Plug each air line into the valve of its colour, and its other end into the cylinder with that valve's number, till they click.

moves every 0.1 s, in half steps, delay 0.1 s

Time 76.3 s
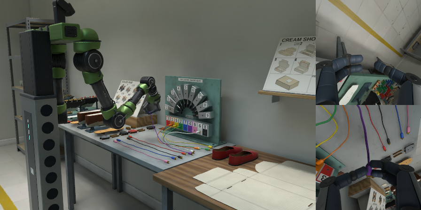C509 R492592729475594523405481473004t500490625i512511630m488511631e440588660 L276602818461588526416454529023t500520630i512481630m488481630e339596724

R586466455495552504500t500515490i500485490m500484490
R586484455495552504500
R587496457495550504500
R586510458494550502500
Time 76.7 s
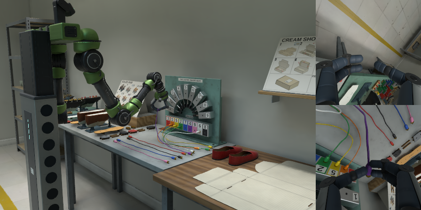C509 R506587722480594527402479501004t500490625i512511631m488511631e448584662 L277602818461588526416454529023t500520630i512481630m488481630e339596724

R587518460496550501500
R587530460496552501500
R590538460497552502500
R591548459495552504500
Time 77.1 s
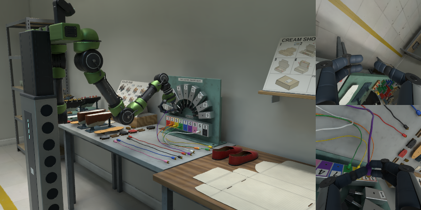C509 R522591715487595529408477532004t500490625i512511631m488511631e455581661 L277602818461588526416454529023t500520630i512481630m488481630e339596724

R594558459495550504500
R594572459494550502500t500517488i500483489m500482488
R593584465496548501500t500519485i500481487m500480486
R586594475496540501500t500521483i500479485m500478485
